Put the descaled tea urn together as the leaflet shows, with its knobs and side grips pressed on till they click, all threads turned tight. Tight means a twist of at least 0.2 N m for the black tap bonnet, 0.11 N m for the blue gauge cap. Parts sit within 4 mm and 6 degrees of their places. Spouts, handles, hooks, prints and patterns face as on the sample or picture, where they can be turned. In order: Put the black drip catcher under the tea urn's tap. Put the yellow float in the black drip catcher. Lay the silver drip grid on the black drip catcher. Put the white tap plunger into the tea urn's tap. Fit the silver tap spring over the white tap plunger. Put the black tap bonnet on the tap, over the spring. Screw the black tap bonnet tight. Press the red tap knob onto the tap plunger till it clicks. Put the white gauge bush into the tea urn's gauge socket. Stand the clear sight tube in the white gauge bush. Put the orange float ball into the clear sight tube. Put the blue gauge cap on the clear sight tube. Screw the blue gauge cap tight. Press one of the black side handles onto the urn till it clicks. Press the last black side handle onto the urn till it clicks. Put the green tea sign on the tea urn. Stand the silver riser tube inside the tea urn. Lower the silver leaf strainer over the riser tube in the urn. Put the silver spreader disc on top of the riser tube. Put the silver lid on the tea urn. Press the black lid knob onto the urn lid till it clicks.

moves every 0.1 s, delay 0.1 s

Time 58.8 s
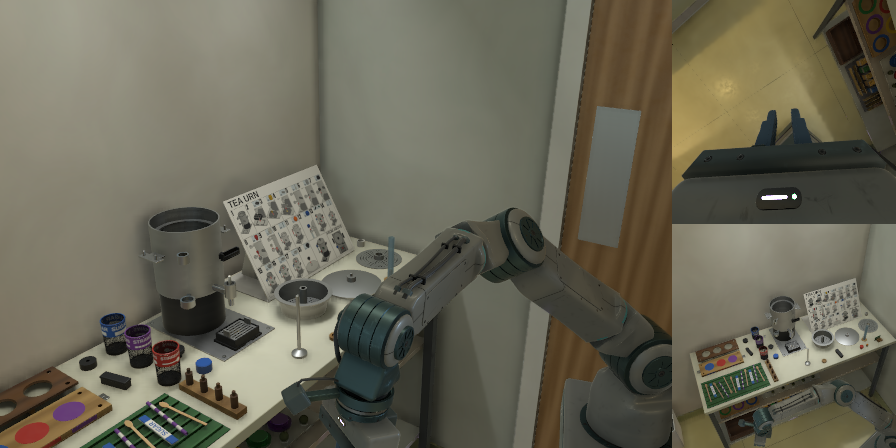C523 R506658403484598492454500589020e570606477

B545499497
B552500496
B559500494
B565499491
B569499488
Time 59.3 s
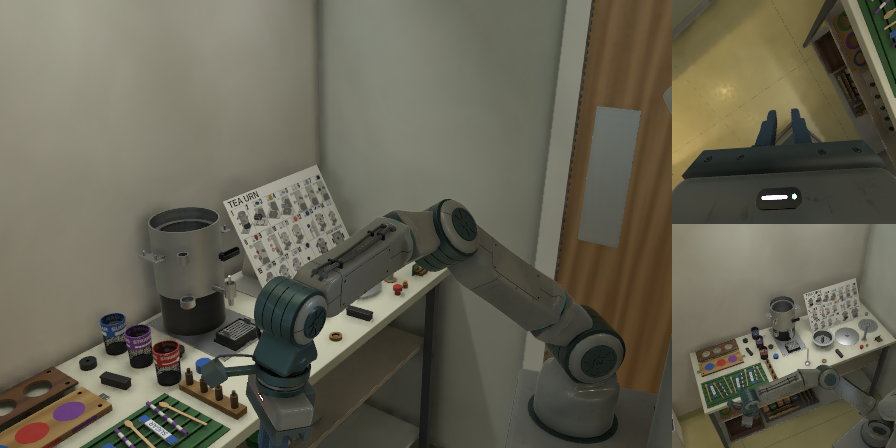C523 R475658417484598492457500590020e541606490

B571499488
B571499490
B570499489
B568500489
B565500490
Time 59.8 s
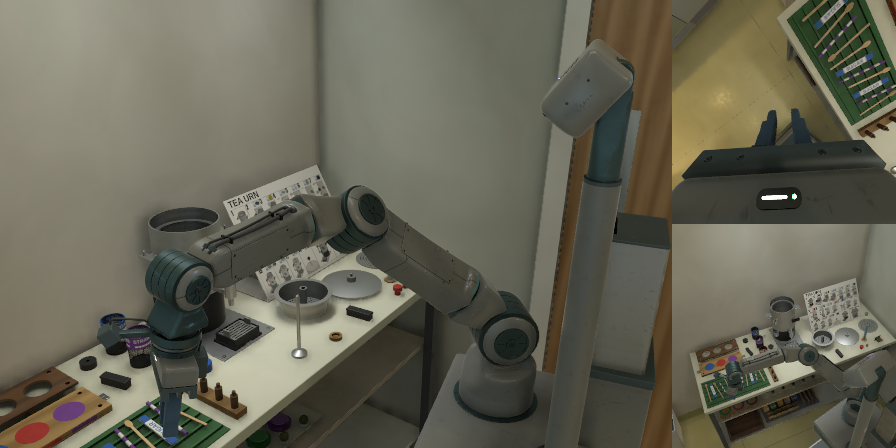C523 R437658438484598493461500592020e506606507

B560500490
B553500490
B545500492
B537500493
B527500495
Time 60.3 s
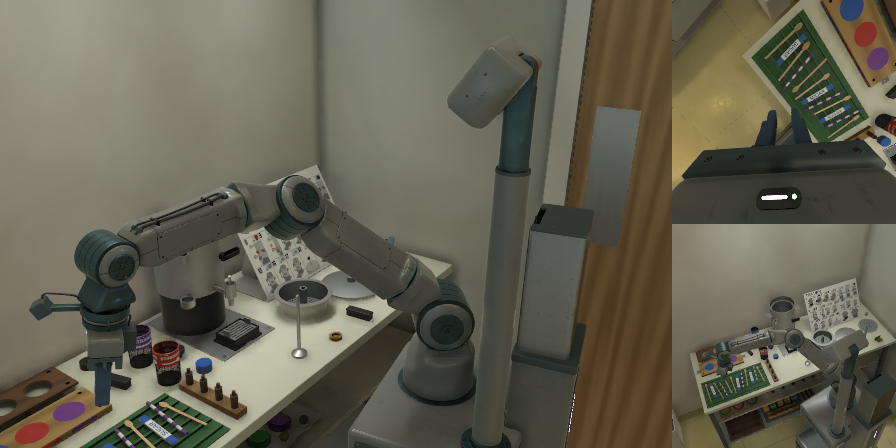C523 R412658453484598493464500593020e485606519

B517500497
hold
hold
hold
hold
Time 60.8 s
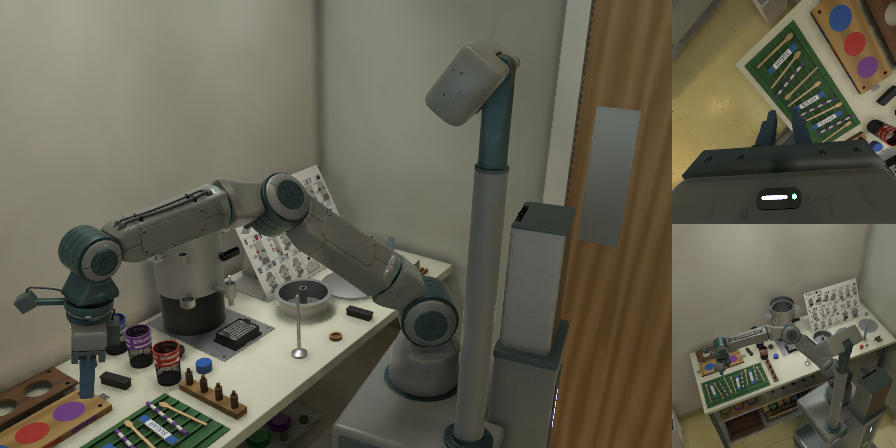C523 R407658456483598493464500593020e477606523

hold
hold
hold
hold
hold
